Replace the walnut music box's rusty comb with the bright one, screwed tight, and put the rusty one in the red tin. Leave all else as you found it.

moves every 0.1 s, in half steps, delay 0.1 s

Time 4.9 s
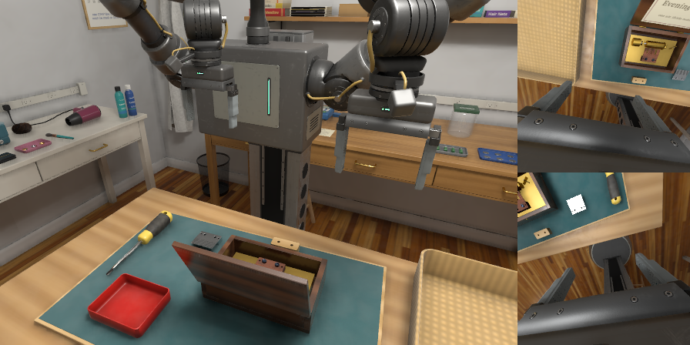C528 R470561431500600500412500547110e411480454 L544561364500600500412500547110e594481401

hold
B500500504
B500500516
B500500531
L504500500 B500500545
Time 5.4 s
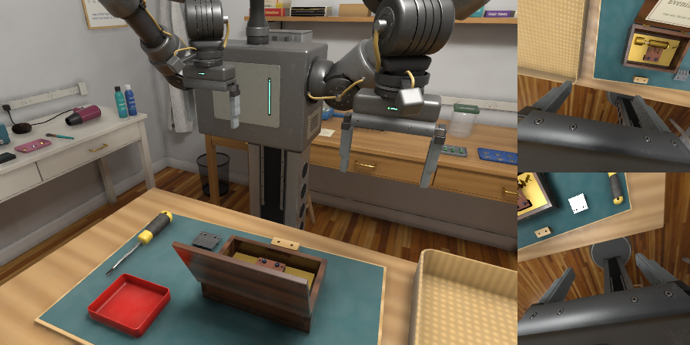C528 R471561430500600500410500544110e412480452 L548561365500600500410500544110e596481403

L506500502 B500500556
R504500500 B500500565
L502500502 B500500569
B500500570
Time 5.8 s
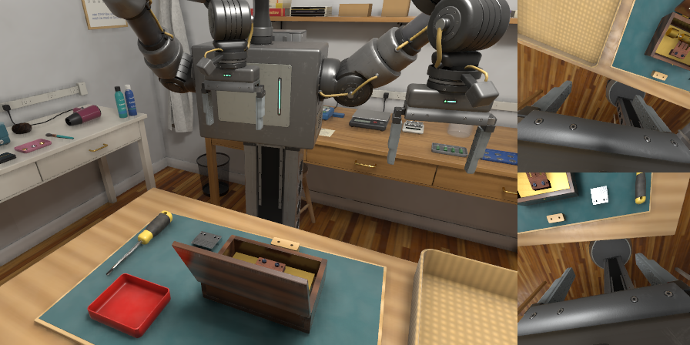C528 R486561426500600500404500527110e422480438 L573561375500600500404500528110e612481420

B500500568
B500500560
B500500551
B500500540
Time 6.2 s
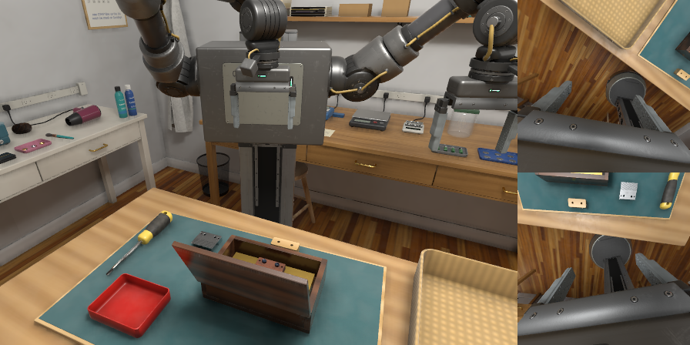C528 R500561424500600500400500510110e437480423 L595561390499600500400499510110e627481444

B500500527
L496498498 B500500511
R496500500
L496500498
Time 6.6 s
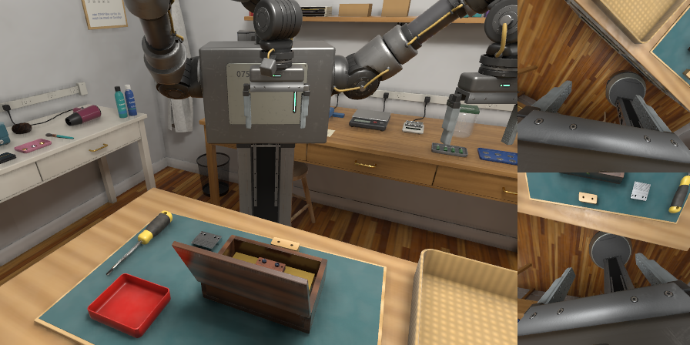C528 R507561424500600500400500501110e444480417 L604561399499600500400499501110e631481455

hold
L500500500
hold
hold
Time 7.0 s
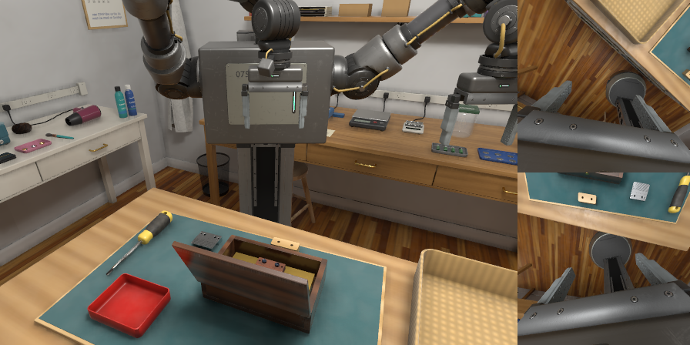C528 R506561424500600500400500501110e444480418 L604561398500600500400500501110e631481455

hold
R484506495500516500460
R466514487500536500460
R443524478500560500460e447514486
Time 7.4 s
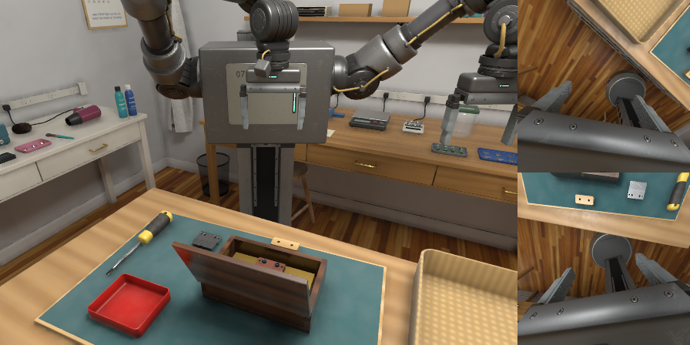C528 R504562424500600500400500509110e443480417 L604561398500600500400500501110e631481454

R427532473500578500500e432506494
R415536471500590500460e422514493
R413536469500594500470e417526487
R411538467500596500500e415534487
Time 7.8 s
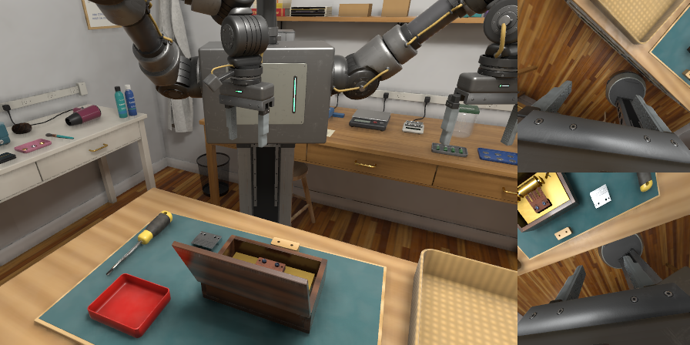C528 R491568419500600500416500555070e430483415 L604561398500600500400500501110e631481454

R413538467500596500500e418534491
R417536469500596500500e424534497
R423532471500598500500e430526506
R431528474500598502500e443508518
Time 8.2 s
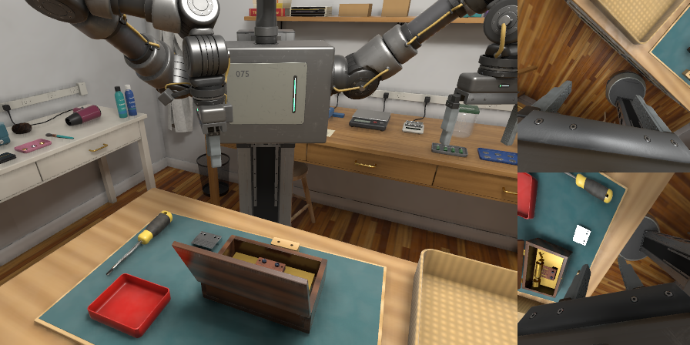C528 R471577411500600501481500598050e412490413 L604561398500600500400500501110e631481454

R437526478500598502500e451506518
R443524480498596500500e450516512
R443524480498596500500e450524508
R441524478500596500500e452526510
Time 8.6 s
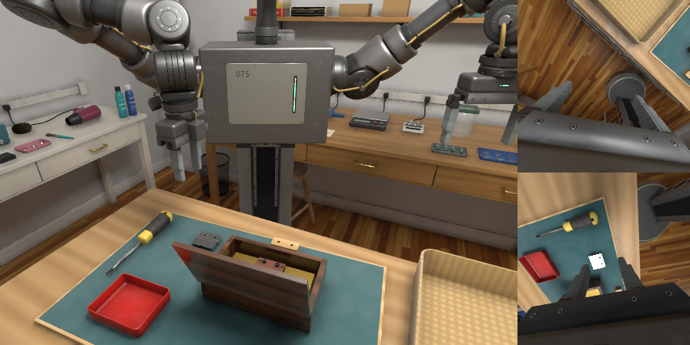C528 R459581407500600500542500591050e400494416 L604561398500600500400500501110e631481455

R441524478500596500500e452528512
R443524478500596500500e454528512
R443526478500598500500e463510519
R441526478500598502500e467506521
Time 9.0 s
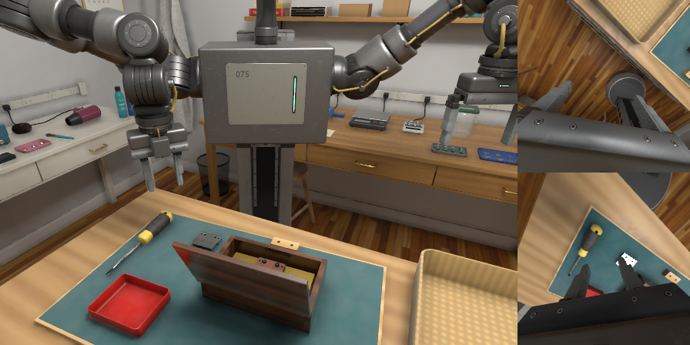C528 R447587402501600500591499542050e389499418 L604561398500600500400500501110e631481455

R443530480500596502500e465518515
R451552482500580500500e468540501
R464572487500560500500
R480568493500534500500
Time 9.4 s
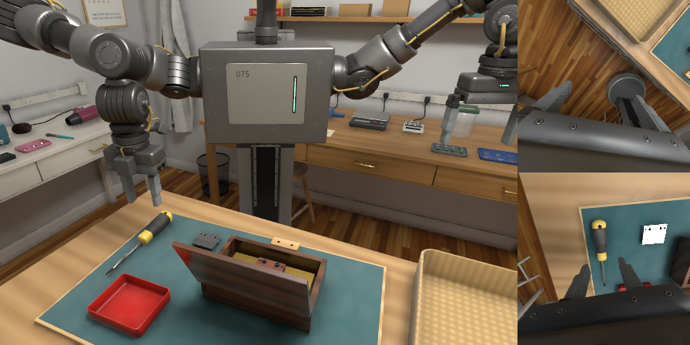C528 R435594398500600500597500477050e382504421 L604561398500600500400500501110e631481455

R494548496498514500500
R500524500
hold
hold
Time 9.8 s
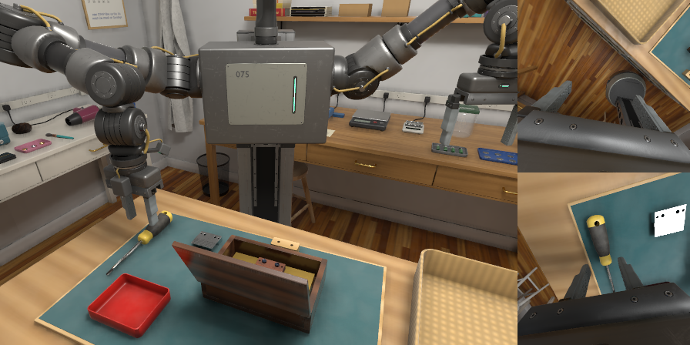C528 R433605397500600500592500461050e380511418 L604561398500600500400500501110e631481455

hold
hold
L496500498500502500500
L480498491498512504500
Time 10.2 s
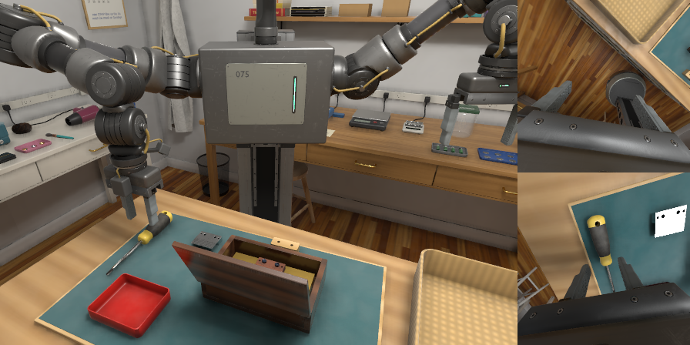C528 R433605397500600500592500462050e380512418 L603561398500600500400500501110e631481455

L447494476496532510500
L407490461493556516500e483502463
L366486453489576524500e478508447
L332482456487592530500e472512437
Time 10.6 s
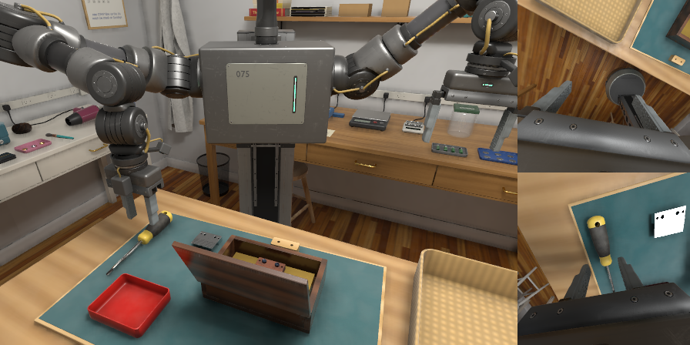C528 R433605397500600499592500462050e380511418 L589559392491600498405492530110e628481450

L307474469483606537500e466516429
R500500500 L293466489479614543500e465524427
L292456511476616549500e467530427
L309450531476608551500e470534431
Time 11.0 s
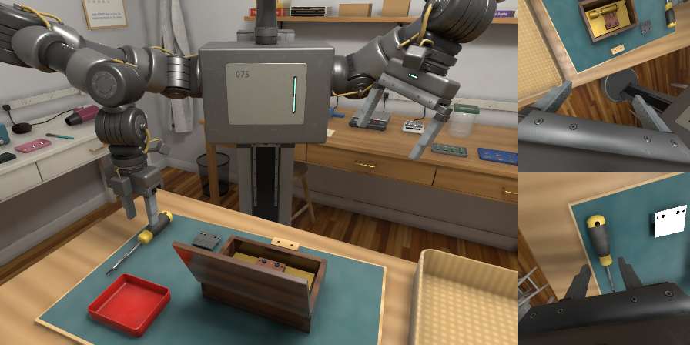C528 R433605397500600500592500462050e380511418 L549554388464593503457480588110e621484436

L333444542476598551500e472536439
L369446545478580547500e478536449
L405452541483560539500e485530461
L443466528489538528500e491522474
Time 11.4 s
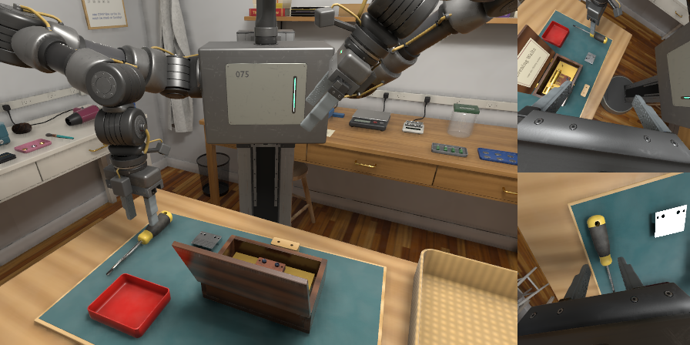C528 R433605397500600500592500462050e380512418 L518543396443579520525493597110e614490423

L475484515495520516500e498514488
Le502506498
L500498502
hold
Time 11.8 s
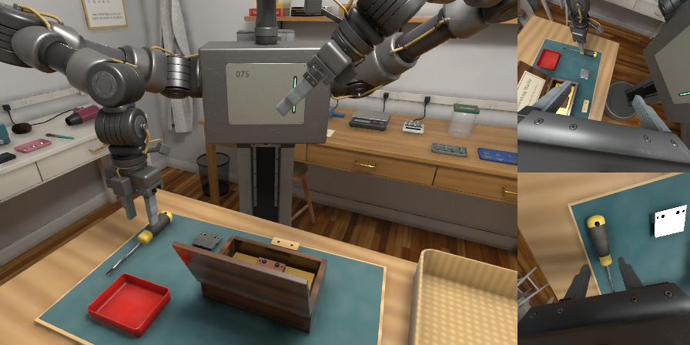C528 R433605397500600500592500462050e380512418 L512540399438575525538500592110e612493420

hold
hold
L504500498498498500500
L514498494496496500500
L530496487494494502500e523492525
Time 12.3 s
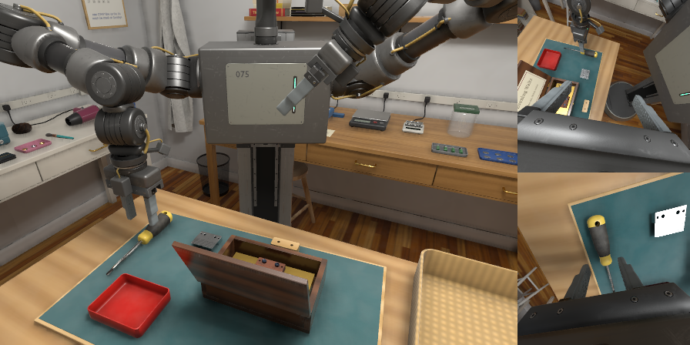C528 R433605397500600500592499462050e380511418 L513539399438574525538500593110e613493420

L545492482492490504500e535486541
L559490480488488506500e548484554
L571486482486486508500e556486566
L581484483486484512500e565492580
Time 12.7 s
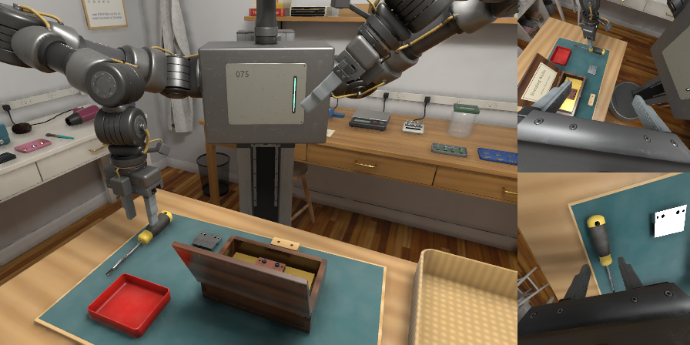C528 R433605397500600500592499462050e380511418 L521538395435574516532507595110e620490428

L586482487487482516500e569500588
L590480493485482521500e571512594
L588478501485484525500e573524598
L582480509485484529500e569538596
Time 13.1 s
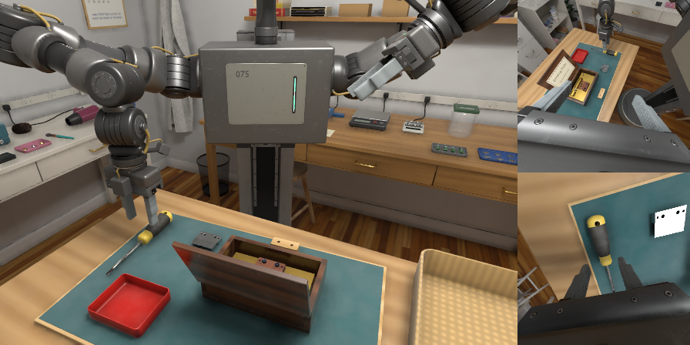C528 R433605397500600500592499462050e380512418 L541534392424565498516522596110e635490446

L573482515485486533500e567550592
L561482522485490537500e561560582
L551482524487492538500e555570572
L537484525489494538500e546574558
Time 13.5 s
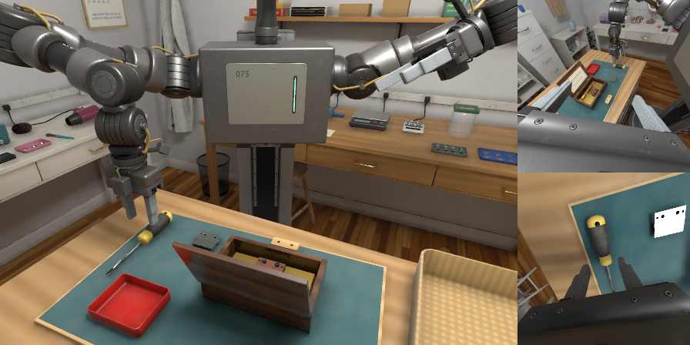C528 R433605397500600500592499462050e380511418 L556530396411543485500534594110e649501465

L527486527489496538500e538576547
L517486525489500534500e529570535
L511486524491502530500e523564523
L505488520493502526500e517556515
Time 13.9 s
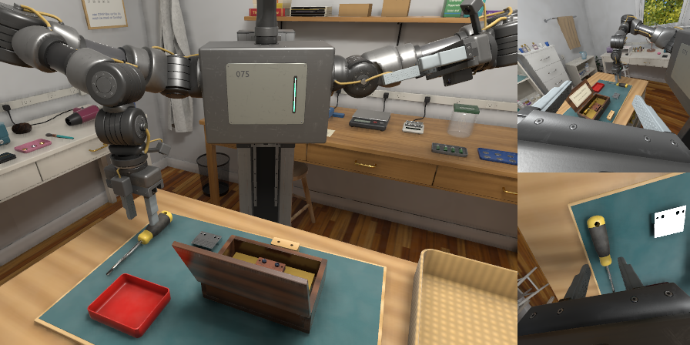C528 R433605397500600500592499462050e380512418 L561527401403516480488540591110e658516476

L503490516495502522500e510542508
L500494510497502516500e508530506
L500496506
hold
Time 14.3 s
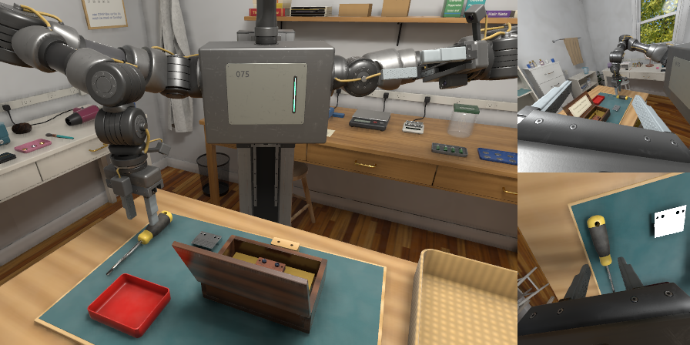C528 R433605397500600500592499462050e380511418 L562525404402502481484541590110e660526478

L500500502500500500500
hold
L500500500
hold
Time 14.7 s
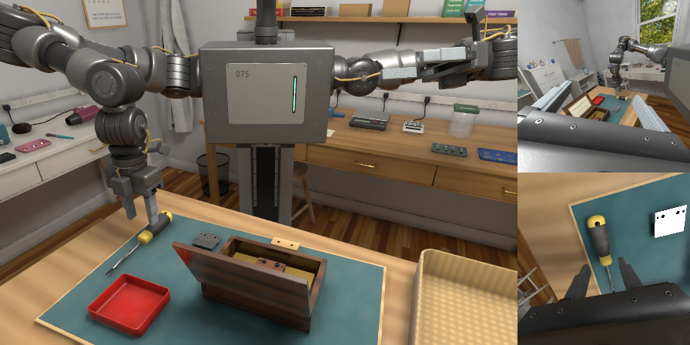C528 R433605397500600500592500462050e380511418 L562525404402501481483541590110e661527478

hold
L504500498
L508502494500498502500
L514504490502496504500
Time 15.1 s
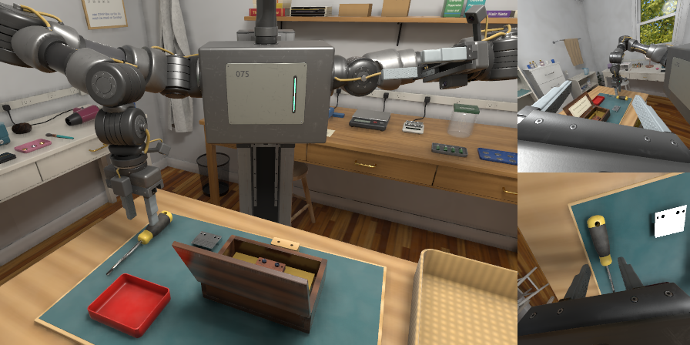C528 R433605397500600500592499462050e380511418 L563525404402501481483541590110e661527478

L520506485504494506500
L521506483504494508500e506540502
L523510479504494510500e506548498
L523514475506494510500e506552496
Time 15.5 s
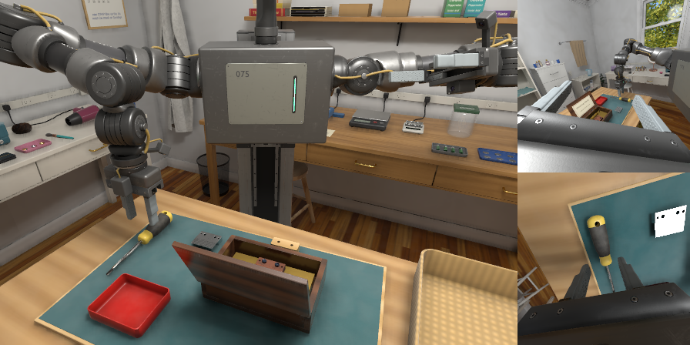C528 R433605397500600500592499462050e380511418 L566526401403498478479538590110e661532479

L521516471506496510500e504558490
L517520469508498512500e503564480
L509524468510500512500e499566472
L499526464510502512500e495564464
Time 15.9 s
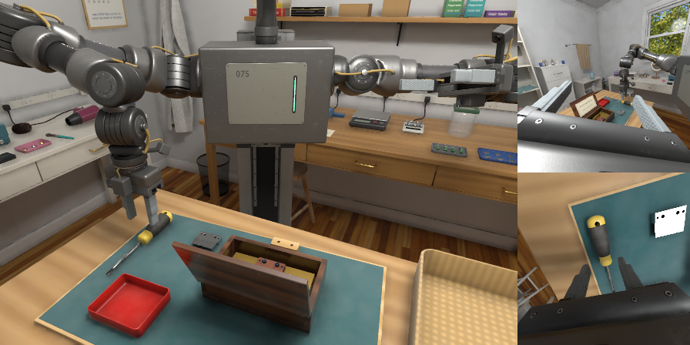C528 R433605397500600500592499462050e380511418 L571530395404491475473530591110e662545476

L487526462512504510500e488562450
L475528461512508510500e484560443
L461526461512512508500e478552429
L443526464514516504500e471542417
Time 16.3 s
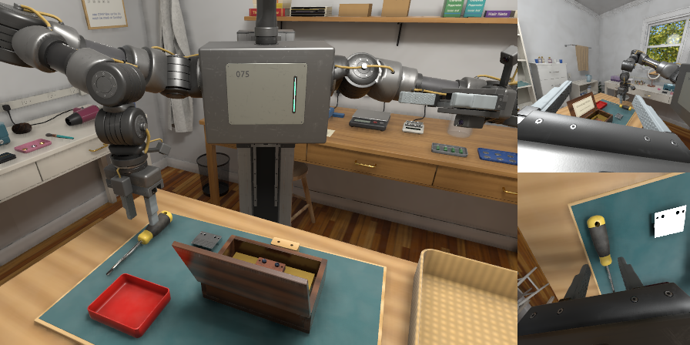C528 R433605397500600500592500462050e380511418 L568535388404486477474521594110e660558466

L427524467514520500500e465532409
L415522471514524498500e459518401
L403518473512526494500e450506396
L389516480508526488500e442490390
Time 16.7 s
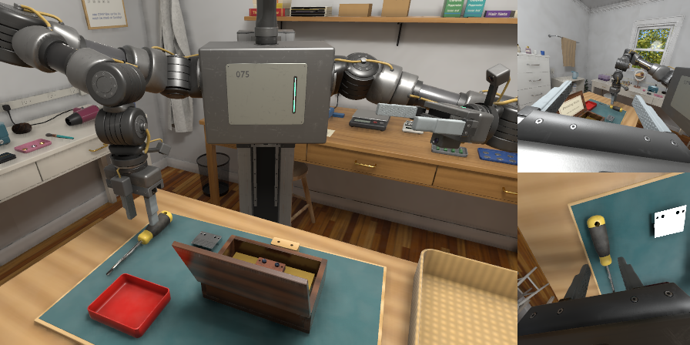C528 R433605397500600500592500462050e380511418 L551541380401487493491510599110e652565447

L384516488505526482500e436474390
L382516496503528476500e430458394
L384516502501526472500e426442400
L388520508499524468500e423432409
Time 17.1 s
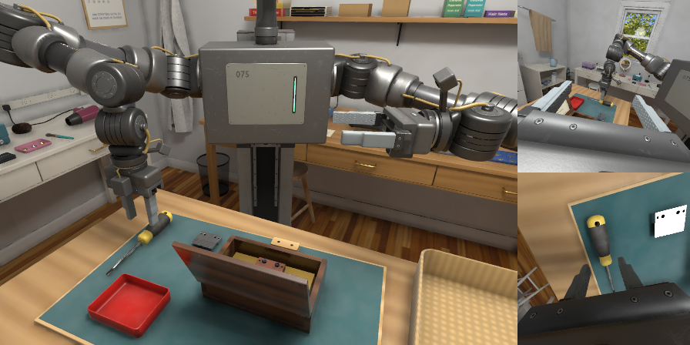C528 R433605397500600500592500462050e380512418 L530544378401498510510507599110e639561424

L396524514499522464500e421420425
L408524515497520462500e422414433
L424524515493516460500e422408449
L436526512491514460500e425408459
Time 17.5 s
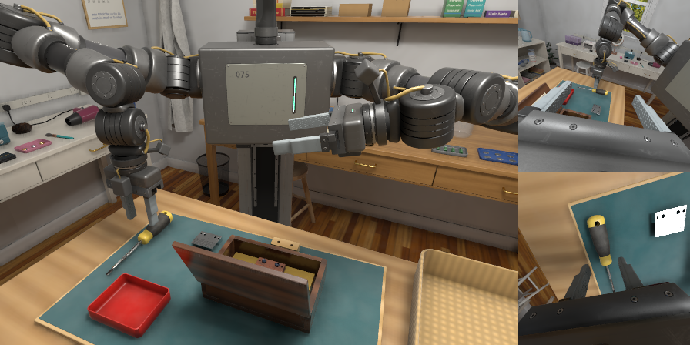C528 R433605397500600500592500462050e380512418 L506549380408526528530503595110e622545407

L450526508491510462500e429406472
L462524503491508462500e433408482
L474522501489506464500e436416490
L482518499487502466500e442428496
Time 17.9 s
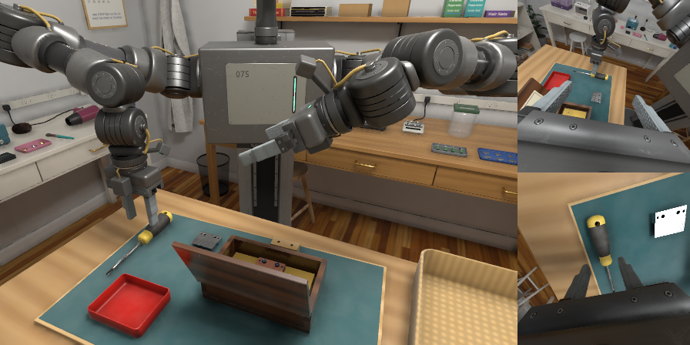C528 R433605397500600500592500462050e380512418 L496555382421552532538500593110e606526401

L488516496489500470500e452436502
L494512492491500476500
L498508492491500480500
L500504494491500484500
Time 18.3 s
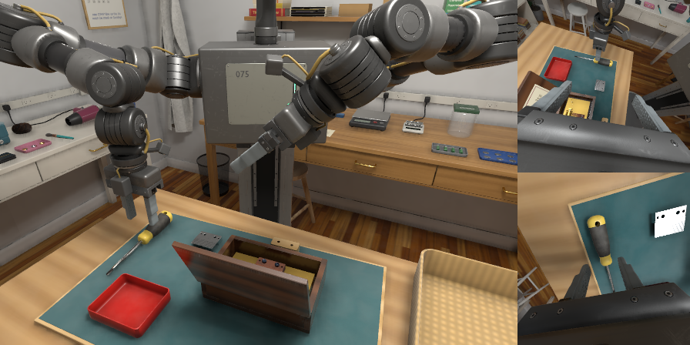C528 R433605397500600500592500462050e380511418 L493558381433569528538500592110e596512400

L500502496496500488500
L502502498498500494500
hold
hold
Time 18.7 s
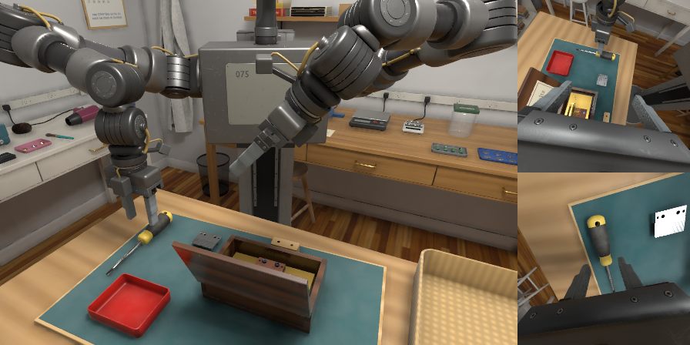C528 R433605397500600500592499462050e380511418 L493558380438574526538500592110e591507401

hold
hold
R500504500
R502522496
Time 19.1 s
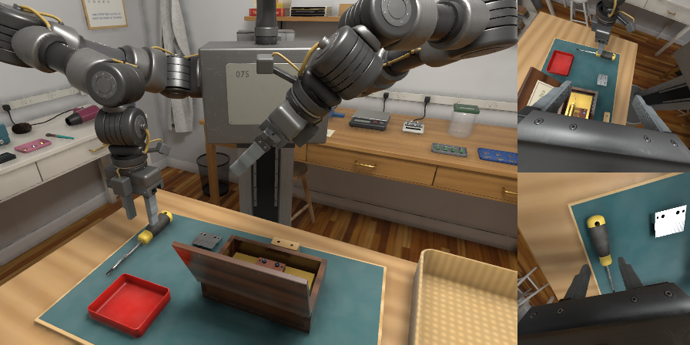C528 R433605397500600500592500462050e380511418 L493558380438574526538500592110e591507401

R502542492502500502500
R500556494
R500556496
R500542500
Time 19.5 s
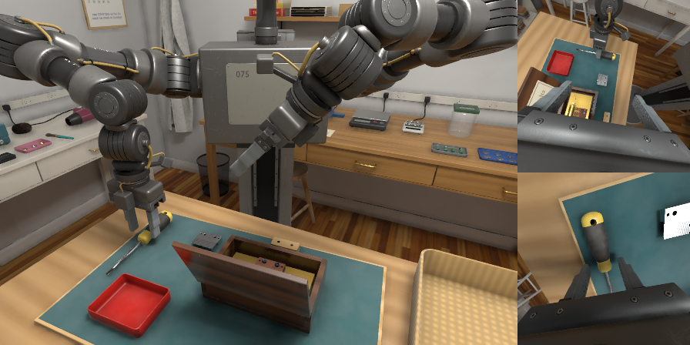C528 R433613396500600501592501462050e382517415 L493558380438574526538500592110e591507401

R500526500
hold
R500504500
hold
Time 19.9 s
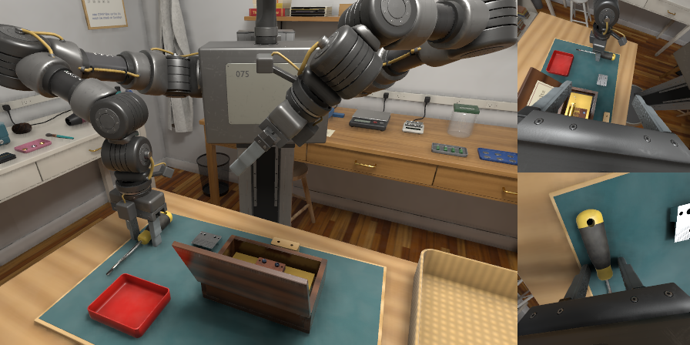C528 R433619396500600500592500462050e382521413 L493558380438574525538500592110e591507401

hold
R500500500500500500460 L500500500500500500460
R500498500500500500460e506490500 L500500500500500500460
R500498500500500500460e504490500 L500500500500500500460
R500498500500500500466e502496500 L500500500500500500460
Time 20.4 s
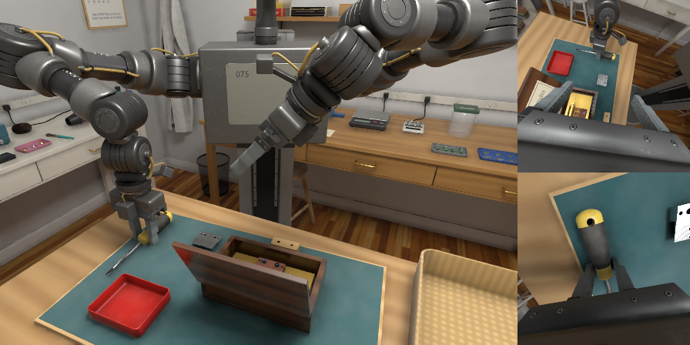C528 R433619396500600500592500462033e382521413 L493558380438574526538500592107e591508401

L500500500500500500463
R500494500
R500476500
R504454500502504498500
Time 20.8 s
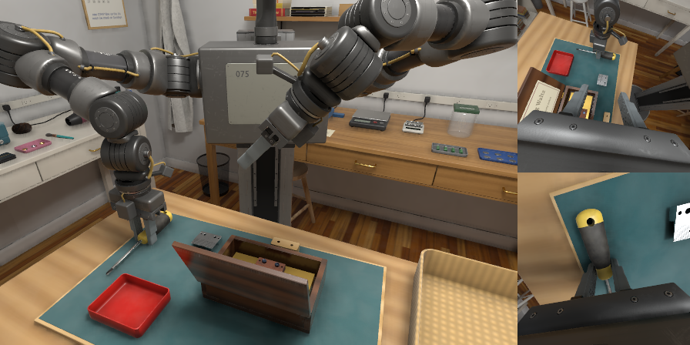C528 R433618396500600500592500462026e382520413 L493558380438574526538500592055e591508401

R520428499504518492500
R542412497507534482500
R568416490513556470500
R588432485519576459500e479500519
